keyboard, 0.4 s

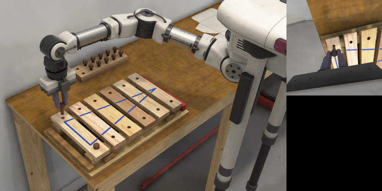R -246 857 1008, 1 100 1, 72 -1 69, 19. Base. Camera 994, 3 63 78, 100 -4 0

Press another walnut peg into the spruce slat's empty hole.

> f21 x19
